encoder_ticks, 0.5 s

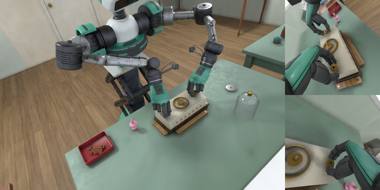R joints 120 32 -120 113 62 -76 110, 517 -104 93, 0 -1 -100, 92 -40 0, 28, tips 14 25 124, 23 67 125, 7 68 125, -10 41 59, -22 40 54. L joints 100 46 -99 93 116 -54 -47, 518 92 93, 0 1 -100, -11 99 1, 28, tips 15 -25 125, 23 -68 126, 7 -67 125, -10 -40 62, -22 -40 56. Torso joints 220. Base. Camera 966 -426 674, -68 35 -64, 56 81 -16
3411,2416,678,3331,2755,1182,3296,28,14,25,124,23,67,125,7,68,125,-10,41,59,-22,40,54,3183,2574,925,3106,3369,1430,1512,28,15,-25,125,23,-68,126,7,-67,125,-10,-40,62,-22,-40,56,220,0,0,2048

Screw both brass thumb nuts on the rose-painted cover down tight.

3450,2571,623,3367,2772,1545,2749,27,15,25,125,23,67,125,7,67,125,-10,40,65,-22,40,58,3319,2618,769,3322,2882,1563,2419,27,15,-25,124,24,-67,126,7,-68,125,-10,-39,65,-21,-39,59,218,0,0,2048
